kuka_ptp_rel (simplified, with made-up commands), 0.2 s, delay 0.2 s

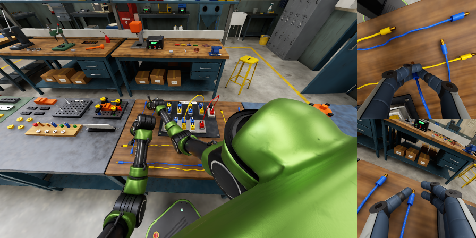R joints 9 37 57 23 -43 61, 864 -379 52, 73 -53 -44, -38 -84 38, 17, tips 0 -18 145, 12 17 147, -12 16 146. L joints -43 30 91 -39 -106 -126, 519 -104 83, -6 4 -100, 88 47 -3, 0, tips 0 9 145, 12 2 143, -12 -13 146. Torso joints 589. Base. Head -38 48. Camera 97 -50 732, 52 -41 -75, -61 -79 0

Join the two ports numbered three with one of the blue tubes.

R: PTP_REL {A1 -0.34, A2 0.12, A3 -1.03, A4 -0.49, A5 1.14, A6 0.61}
R: GRIP(12.4)
R: SET_thumb({thumb_x 0.0, thumb_y 4.7, thumb_z -1.3})
R: SET_index({index_x 0.0, index_y -4.1, index_z -0.6})
R: SET_middle({middle_x 0.0, middle_y -3.4, middle_z -1.1})
